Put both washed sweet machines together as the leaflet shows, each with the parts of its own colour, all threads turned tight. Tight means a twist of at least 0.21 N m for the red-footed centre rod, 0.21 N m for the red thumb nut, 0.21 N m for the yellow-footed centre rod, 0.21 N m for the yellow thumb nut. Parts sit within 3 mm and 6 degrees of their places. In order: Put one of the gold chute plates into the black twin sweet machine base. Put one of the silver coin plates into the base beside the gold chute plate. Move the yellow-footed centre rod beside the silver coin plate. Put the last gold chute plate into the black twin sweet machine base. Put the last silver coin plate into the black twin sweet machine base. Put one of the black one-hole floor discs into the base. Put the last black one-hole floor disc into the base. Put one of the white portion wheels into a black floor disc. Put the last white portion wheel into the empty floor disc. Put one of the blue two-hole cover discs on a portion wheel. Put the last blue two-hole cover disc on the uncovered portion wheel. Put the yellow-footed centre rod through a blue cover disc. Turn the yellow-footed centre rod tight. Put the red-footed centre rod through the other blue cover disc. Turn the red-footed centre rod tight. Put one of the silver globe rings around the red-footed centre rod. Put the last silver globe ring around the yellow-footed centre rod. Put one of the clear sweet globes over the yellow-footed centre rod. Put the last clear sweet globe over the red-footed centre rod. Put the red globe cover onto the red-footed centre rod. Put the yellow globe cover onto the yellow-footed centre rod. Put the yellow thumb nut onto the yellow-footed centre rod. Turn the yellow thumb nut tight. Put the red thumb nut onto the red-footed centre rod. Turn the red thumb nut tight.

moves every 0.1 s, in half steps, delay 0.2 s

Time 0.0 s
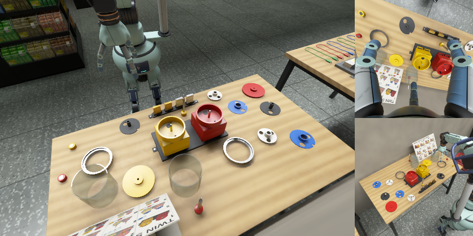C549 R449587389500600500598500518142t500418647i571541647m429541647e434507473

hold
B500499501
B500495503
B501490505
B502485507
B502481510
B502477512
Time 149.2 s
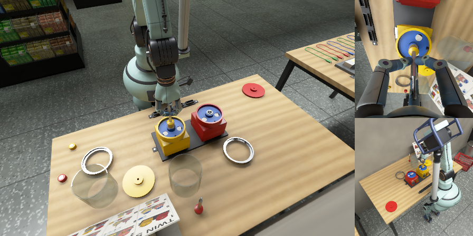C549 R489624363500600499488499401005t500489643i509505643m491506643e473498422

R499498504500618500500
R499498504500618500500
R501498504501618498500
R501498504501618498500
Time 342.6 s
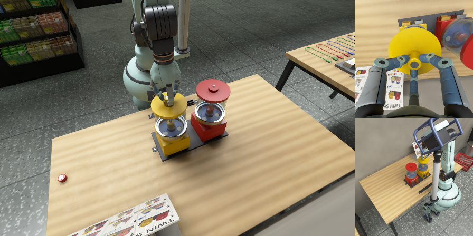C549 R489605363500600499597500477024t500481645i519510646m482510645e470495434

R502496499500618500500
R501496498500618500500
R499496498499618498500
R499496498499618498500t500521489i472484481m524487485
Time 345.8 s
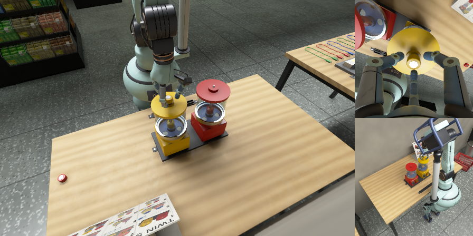C549 R489605363500600499409500458048t500468646i528516647m472516646e470495434

R500500500498382501500
R500500500500384500500
R500500500500382500500
R499500498500384500500
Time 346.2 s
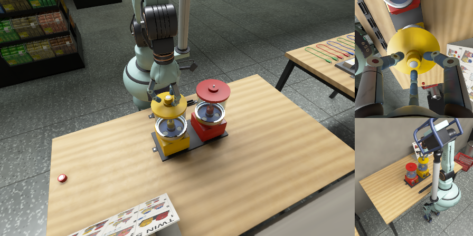C549 R489605363500600499474499404048t500468646i528516647m472516646e470495434

R500500500500384500500
R500500500500384500500
R500500500498384501500t500505500i496497500m504498500
R500500500498382501500
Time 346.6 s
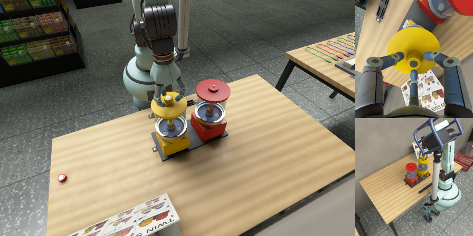C549 R489605363501600499549499413048t500468646i528516647m472516646e470495434

R500500500499384502500i496498500m504498500
R500500500501382502500t500503499i496498499m503498499
R500500500500384500500t500508497i489494495m510494496
R500500500500382500500t500500501i499500500m500499500
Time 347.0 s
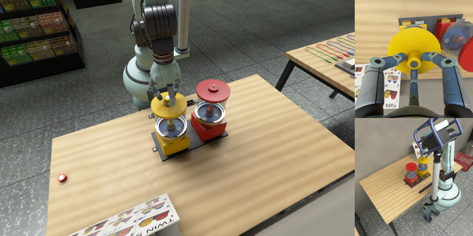C549 R489605363500600499600500494040t500473646i524514647m475515646e470495434

R500500500498384501500t500498501i503502501
R500500500498384501500t500496502i505502502m496503502
R500500500500386500500t500504500i498498501m502499501
R500500500500404500500
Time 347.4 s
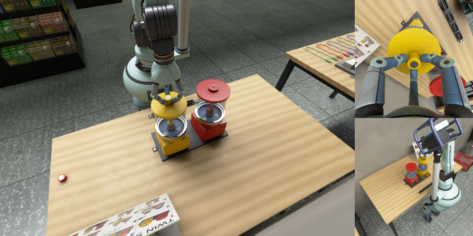C549 R489605363500600499568500573034t500475646i521513646m478512645e470495434

R500500500500434500500t500505500m504498500
R500500500500490500500t500503500i496498500m504498500
R500500500500542500500t500506497i491495496m508496496
R500500500500582500500t500515493i481489489m518490490
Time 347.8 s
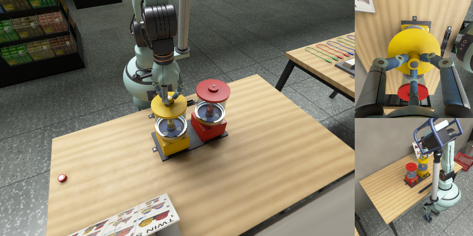C549 R489605363500600499504500600030t500478647i520512647m479512647e470495434

R500500500500608500500t500519490i476487484m523486485
R500498500500616500500t500517492i477488487m520487488
R500496500500618500500t500517492i477488487m520487488
R500496500500618500500t500518491i476488486m521486487
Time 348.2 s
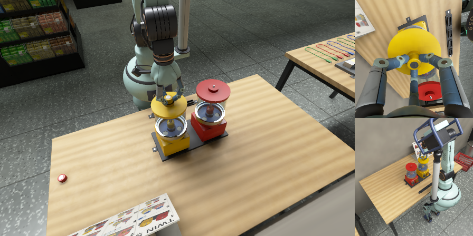C549 R489605363500600499555500583025t500480646i518510646m482511645e470495434

R500496500502616499500
R500496500502618499500
R500496500500618500500
R500496500500618500500
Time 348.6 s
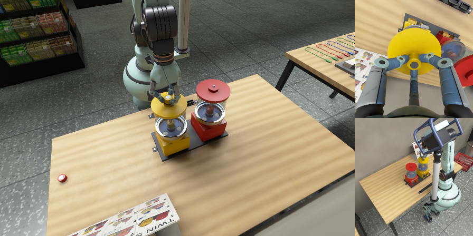C549 R489605363500600499599500510024t500480646i518510646m482511645e470495434

R500496500499618498500
R500496500499616498500t500517491i476489486m520487488
R499496498500616500500
R499496498502618499500
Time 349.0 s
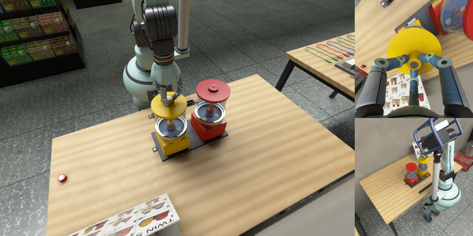C549 R489605363500600499577500437024t500480646i518510646m482510645e470495434

R499496498499618498500
R499496498500618500500
R499496498500618500500
R499496498500618500500
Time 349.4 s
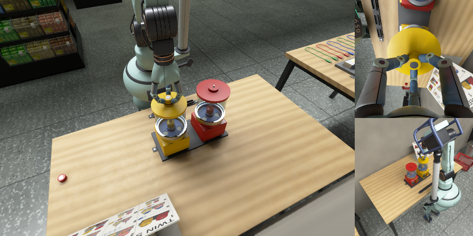C549 R489605364500600500500500400024t500480646i518510646m482510645e470495434

R499496498499620498500
R498496499499618498500
R498496499500616500500
R498496499500616500500
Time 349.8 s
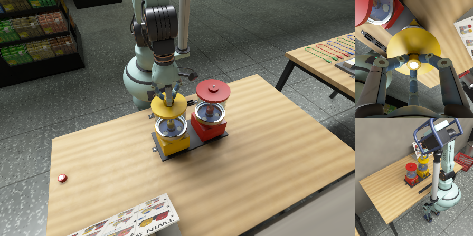C549 R489605363500600500422500437024t500480646i518510646m482510645e470495434

R498496501500616500500
R498496501500616500500
R498496501500616500500t500514493i482491490m517491491
R498496501500596500500t500505498i494497497m506497497
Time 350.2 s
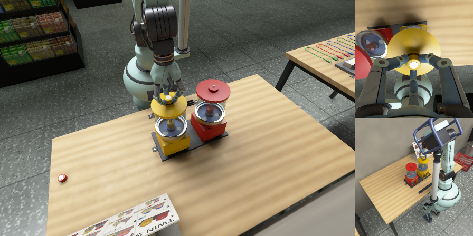C549 R489606363500600499405501531024t500480646i517510646m481509645e470495434

R500496500500570500500t500499500i501500500m499500500
R500496500500540500500t500497500i502502500m498501500
hold
hold
